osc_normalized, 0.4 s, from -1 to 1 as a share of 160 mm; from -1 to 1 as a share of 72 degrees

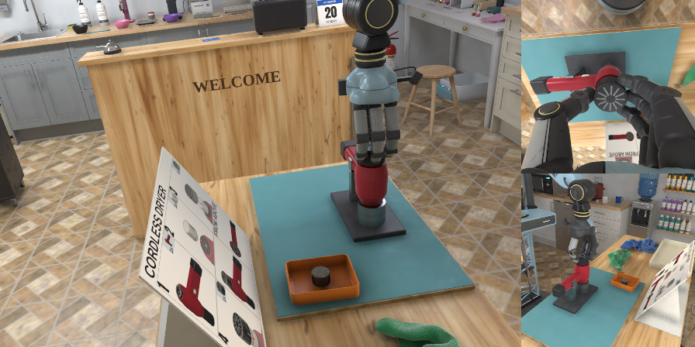R 696 -89 213, -2 1 -100, -3 100 1, 50, tips 0 -33 175, 30 24 176, 0 40 178, -30 27 176. Camera 861 810 634, 8 -88 -46, -99 -3 -10

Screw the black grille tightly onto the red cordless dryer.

[-0.013, 0.011, -0.002, -0.008, -0.001, -0.559, 0.54, 0.000, 0.000, 0.000, 0.000, 0.000, 0.000, 0.000, 0.000, 0.000, 0.000, 0.000, 0.000]
